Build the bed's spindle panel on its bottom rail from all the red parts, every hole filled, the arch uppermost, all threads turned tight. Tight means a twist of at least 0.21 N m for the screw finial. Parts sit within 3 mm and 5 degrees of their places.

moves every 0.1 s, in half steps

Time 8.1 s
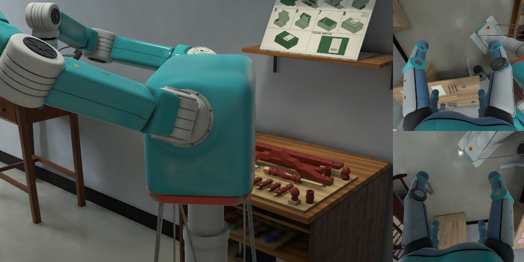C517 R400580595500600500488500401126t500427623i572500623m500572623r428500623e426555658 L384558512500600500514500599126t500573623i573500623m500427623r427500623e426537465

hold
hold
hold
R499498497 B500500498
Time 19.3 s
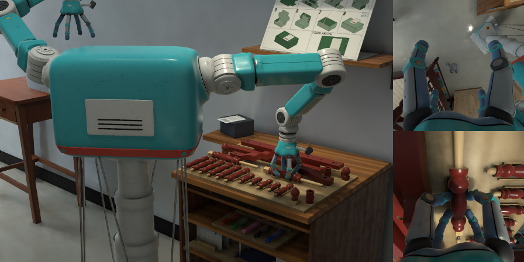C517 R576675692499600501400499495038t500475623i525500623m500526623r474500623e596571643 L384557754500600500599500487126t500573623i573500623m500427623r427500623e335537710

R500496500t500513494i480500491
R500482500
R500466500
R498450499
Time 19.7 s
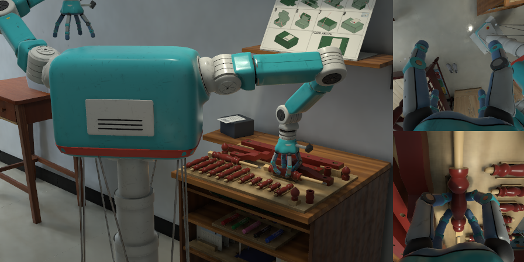C517 R576672692499600501400499495035t500476622i524500623m500524623r476500623e596569642 L384557754500600500599500487126t500573623i573500623m500427623r427500623e335537710

R500442500
R501450498
R501464498
R500480500
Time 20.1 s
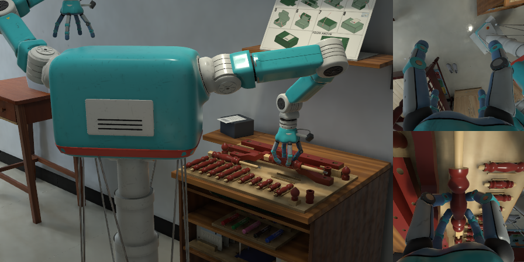C517 R576662692499600501400499495035t500476622i524500623m500524623r476500623e595562638 L384557753500600500599500487126t500573623i573500623m500427623r427500623e335537710

hold
hold
hold
hold
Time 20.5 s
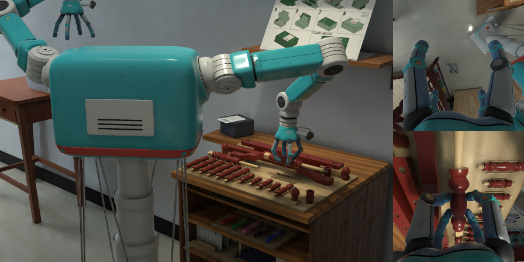C517 R576661692499600501400499494035t500476622i524500623m500524623r476500623e595562638 L384557754500600500599500487126t500573623i573500623m500427623r427500623e335537710

hold
R499498497
hold
hold
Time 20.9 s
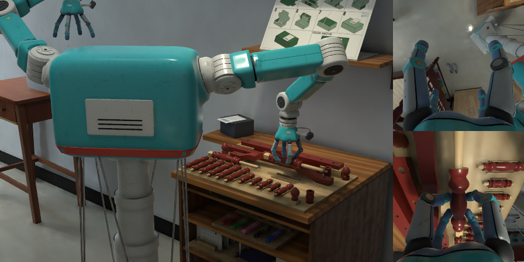C517 R576661692499600501400499494035t500476622i524500623m500524623r476500623e595562638 L384557754500600500599500487126t500573623i573500623m500427623r427500623e335537710

hold
R512492498500496494500
R526486496500490485500
R539480495498486478500
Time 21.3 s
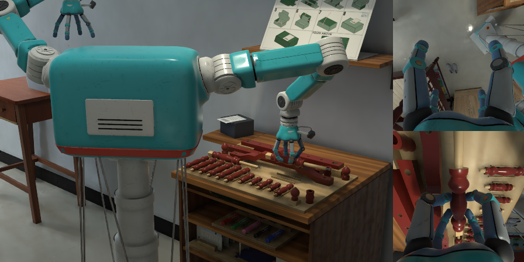C517 R579660692504600501400504491035t500476622i524500623m500524623r476500623e595561638 L384557754500600500599500487126t500573623i573500623m500427623r427500623e335537710

R548478494498482473500
R552476494500480470500
R554476494500480470500
R554476494498480469500
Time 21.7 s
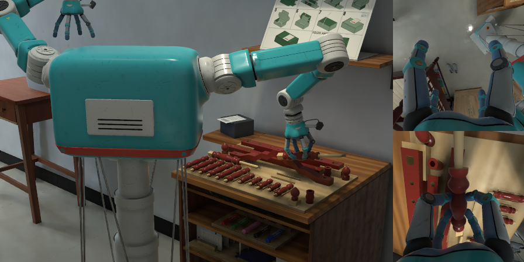C517 R591656691525597502406525477035t500476622i524500623m500524623r476500623e595558636 L384557753500600500599500487126t500573623i573500623m500427623r427500623e335537710

R554476494499480467500
R551478497499480467500
R548478498499480467500
R545478501499480467500
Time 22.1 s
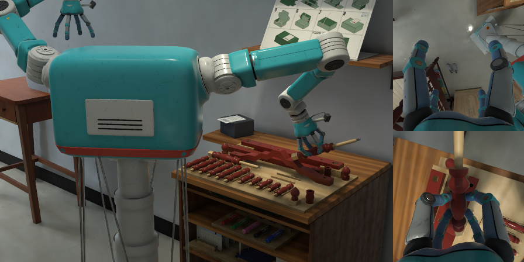C517 R601652691545589506417544465035t500476622i524500623m500524623r476500623e595557634 L384557753500600500599500487126t500573623i573500623m500427623r427500623e335537710

R544480503499480467500
R542482504498478469500
R541482506498478469500
R537482509499480467500
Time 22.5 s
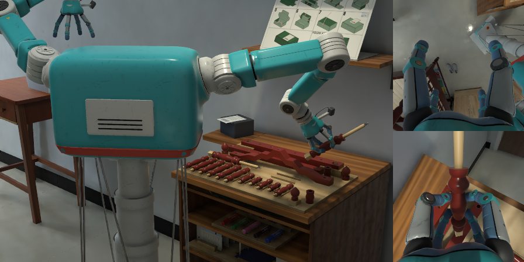C517 R611648692563576514437561453035t500476622i524500623m500524623r476500623e595558634 L384557754500600500599500487126t500573623i573500623m500427623r427500623e335537710

R535484510499480467500
R530486510500480470500
R528486510500480470500
R526488511499480467500
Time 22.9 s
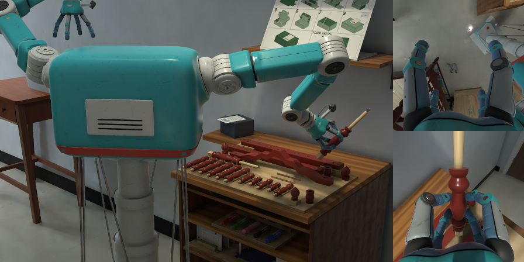C517 R620644695578557525464574444035t500476622i524500623m500524623r476500623e595560634 L384557754500600500599500487126t500573623i573500623m500427623r427500623e335537710

R522490514499480467500
R518492514499480467500
R514494514499478467500
R511498515498478469500
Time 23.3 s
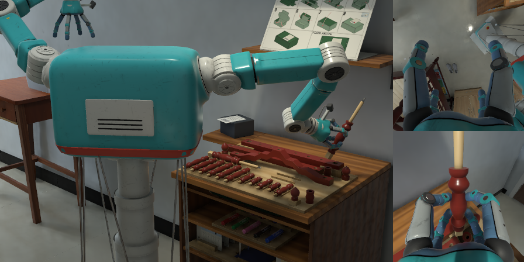C517 R624642698585537537492579439035t500476622i524500623m500524623r476500623e596566636 L384557754500600500599500487126t500573623i573500623m500427623r427500623e335537710

R508500516500480470500
R504504517500480468500
R499508517499480467500
R498512516498480469500e499538517
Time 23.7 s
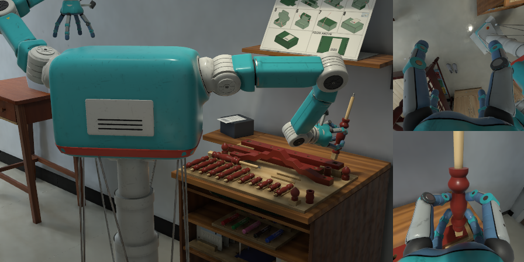C517 R625643703585516550520577440035t500476622i524500623m500524623r476500623e596574638 L384557753500600500599500487126t500573623i573500623m500427623r427500623e335537710

R495514513498482473500e497538523
R493512512500486478500e498530516
R494508508500490485500e498526506
Re498512504
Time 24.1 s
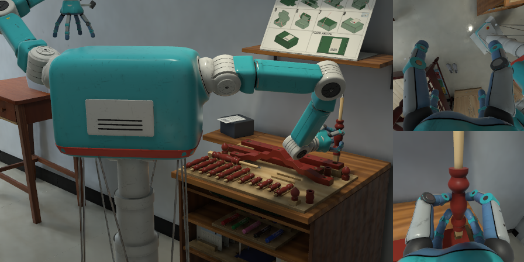C517 R624646706581503558539572442035t500476622i524500623m500524623r476500623e596581642 L384557754500600500599500487126t500573623i573500623m500427623r427500623e336537710

hold
hold
R501498498500500500500
Ri481501492r519501492
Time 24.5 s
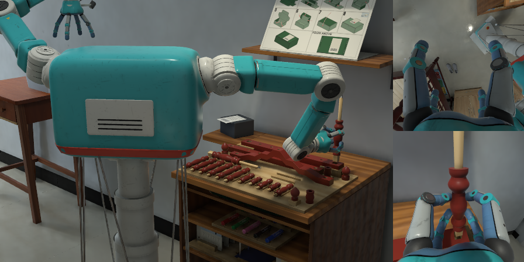C517 R624646706581502559540571442035t500476622i524500623m500524623r476500623e596581642 L384557754500600500599500487126t500573623i573500623m500427623r427500623e335537710

R496502498500502500500i481501492r519501492
R494506500i481501492r519501492
R496508498500502500500i481501492r519501492
R499508497i481501492r519501492
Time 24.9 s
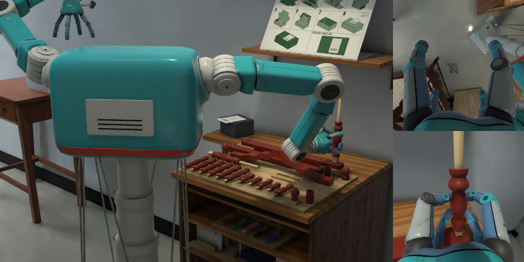C517 R623647706581502558539571442035t500476622i524500623m500524623r476500623e596582643 L384557754500600500599500487126t500573623i573500623m500427623r427500623e335537710

R498508499i481501492r519501492
R500508500i481501492r519501492
R501508498i481501492r519501492
R501508498i481501492r519501492
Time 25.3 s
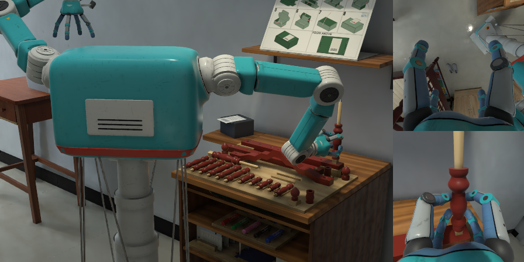C517 R623650706582502558539571442035t500476622i524500623m500524623r476500623e595585643 L384557753500600500599500487126t500573623i573500623m500427623r427500623e335537710

R499510497i481502492r519502492
R498510499i481502492m499481492r519502492
R501508498i481502492r519502492
R501508498i481502492r519502492
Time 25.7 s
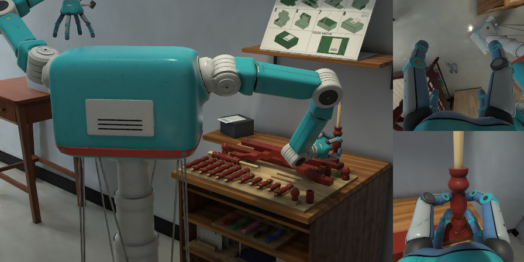C517 R623652706582502558539571442035t500476622i524500623m500524623r476500623e595587644 L384557753500600500599500487126t500573623i573500623m500427623r427500623e335537710

R499508497i481502492m499481492r519502492
R499508497i481502492m499481492r519502492
R500504500i481502492m499481492r519502492
Ri481502492m499481492r519502492
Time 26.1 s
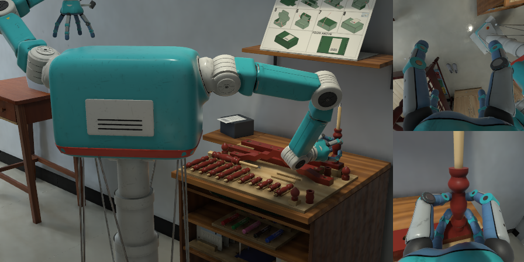C517 R623654705582502558539571442035t500476622i524500623m500524623r476500623e595588644 L384557753500600500599500487126t500573623i573500623m500427623r427500623e335537710

Ri481502492m499481492r519502492
Ri481502492m499481492r519502492
R500498500500500500500i481502492m499481492r519502492
Ri481502491m499481492r519502492
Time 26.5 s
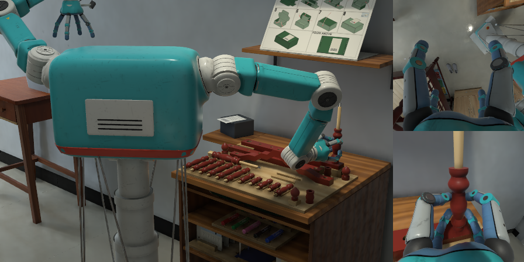C517 R623654705582502558539571442035t500476622i524500623m500524623r476500623e595588644 L384557753500600500599500487126t500573623i573500623m500427623r427500623e335537710

Ri481502492m499481492r519502492
Ri481502492m499481492r519502492
Ri481502492m499481492r519502492
Ri481502492m499481492r519502492
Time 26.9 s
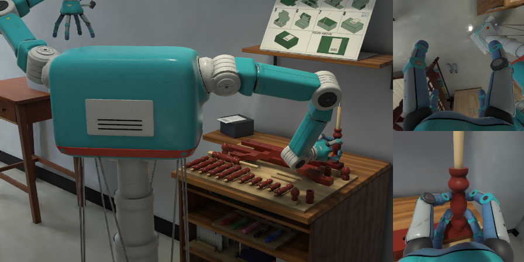C517 R623654706582502558539571442035t500476622i524500623m500524623r476500623e595588644 L384557753500600500599500487126t500573623i573500623m500427623r427500623e335537710

Ri481502491m499481492r519502492
Ri481502491m499481492r519502492
Rt500511495i482502492m499482492r518502492
Rt500505498i491501497m500491497r509501497
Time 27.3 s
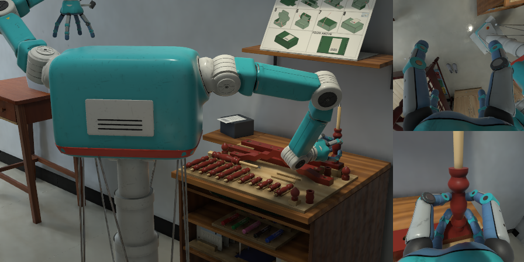C517 R623654706582502558539571442035t500476622i524500623m500524623r476500623e595588644 L384557753500600500599500487126t500573623i573500623m500427623r427500623e335537710

Rt500499500i500500501m500500501r500500501
Rt500499500i502500500m500502500r498500500
Rt500498500i503500500m500503500r497500500
Rt500497500i503500499m500503499r497500499
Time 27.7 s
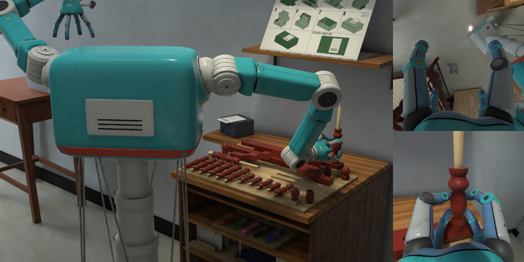C517 R623654706582502558539571442039t500474623i526500623m500526623r474500623e595588644 L384557753500600500599500487126t500573623i573500623m500427623r427500623e335537710

Rt500492500i508500500m500508500r492500500
Rt500492500
hold
hold
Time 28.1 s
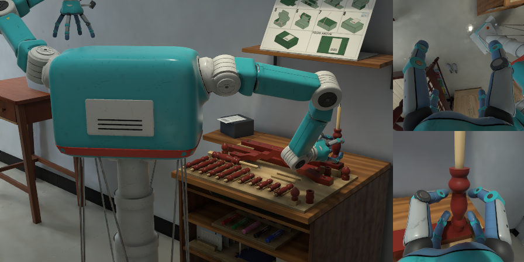C517 R623654706582502558539571442053t500467623i533500623m500533623r467500623e594588644 L384557753500600500599500487126t500573623i573500623m500427623r427500623e335537710

hold
hold
R482496486i498500500m500498500r502500500
R463496474501500503500t500504499i493500498m500493498r507500498
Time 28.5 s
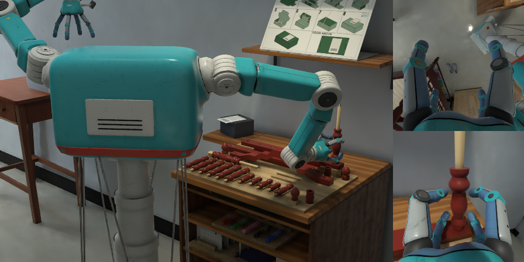C517 R623654705582502558539571442056t500465623i534500623m500534623r466500623e595588644 L384557753500600500599500487126t500573623i573500623m500427623r427500623e335537710

R442492474502502510500t500501501i500500499m500499500r500500501
R429486483502506520500i502500500m500501500r498500500
R430484501503508529500t500499501
R437484517503510534500i502500501r498500500
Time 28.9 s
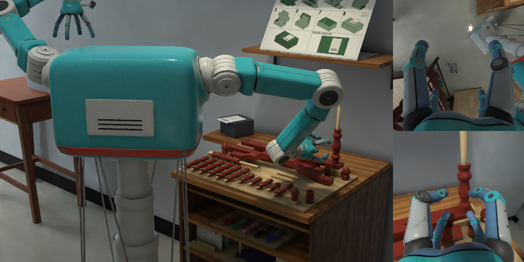C517 R610653701582511556529576442053t500466623i533500622m500532623r467500623e595586643 L384557753500600500599500487126t500573623i573500623m500427623r427500623e335537710

R442486524503510534500
R444486526502510536500
R442484524504510536500
R442484524504510536500
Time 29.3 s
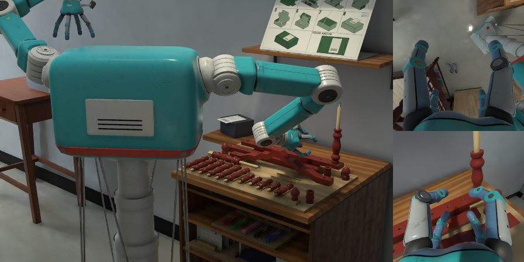C517 R597650706581531550504582442054t500466623i534500623m500533623r466500623e595584646 L384557753500600500599500487126t500573623i573500623m500427623r427500623e335537710

R444486524502510536500
R444488526502510536500
R442490526502512536500
R442492524502514536500
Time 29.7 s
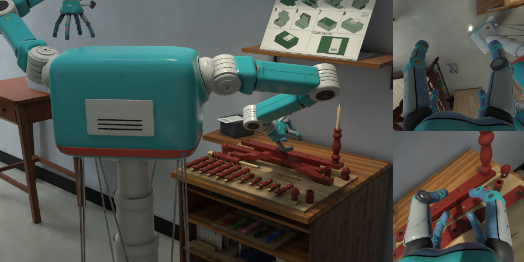C517 R583648712572553544474580446054t500466623i534500623m500533623r466500623e594583650 L384557753500600500599500487126t500573623i573500623m500427623r427500623e335537710

R444496524501516535500e493504532
R444498526499516534500e492506536
R444500526499516534500
R444504524499518534500
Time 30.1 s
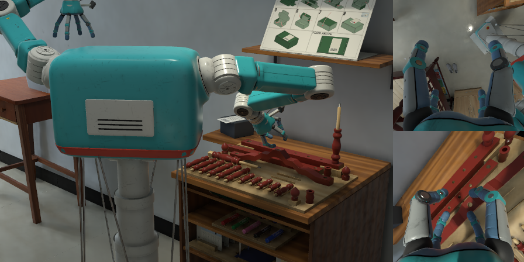C517 R570649718560571536448570450054t500466623i534500623m500533623r466500623e592585657 L384557754500600500599500487126t500573623i573500623m500427623r427500623e335537710

R444506524498520532500
R444510524496520531500
R446512525496522531500
R447514523494522530500
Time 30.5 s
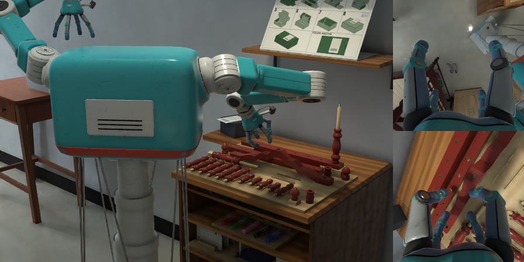C517 R558652723546585526426553458054t500466623i534500623m500533623r466500623e589591665 L384557754500600500599500487126t500573623i573500623m500427623r427500623e336537710

R447516523494522530500
R447518523493524527500
R447520523493524527500
R449520524492524529500
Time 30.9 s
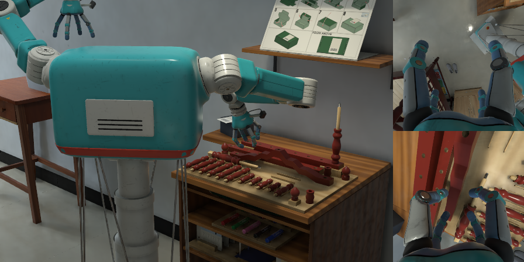C517 R546656728531594514411534470054t500466623i534500623m500533623r466500623e583597672 L384557754500600500599500487126t500573623i573500623m500427623r427500623e336537710

R450520522492524529500
R448520522493524527500
R450520522493522527500
R452518521494520526500
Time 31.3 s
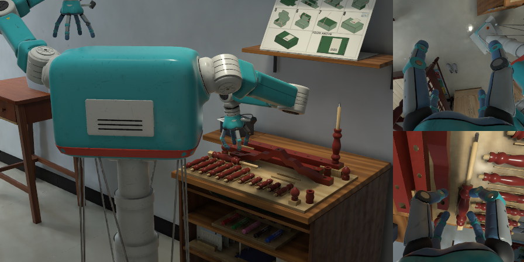C517 R534661733511599505402512486054t500466623i534500623m500533623r466500623e577604677 L384557754500600500599500487126t500573623i573500623m500427623r427500623e335537710

R461514516495518522500
R472510510498514516500
R485506505499506508500
hold
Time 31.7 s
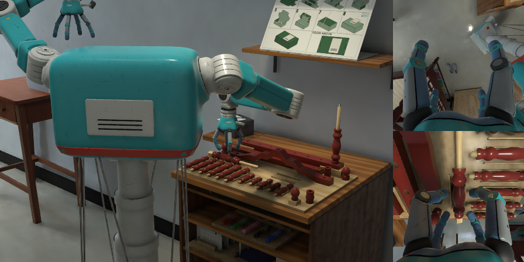C517 R528664736499600501400499495054t500466623i534500623m500533623r466500623e574607679 L384557754500600500599500487126t500573623i573500623m500427623r427500623e335537710

R498496499500500500500
hold
R501500498
R502514496
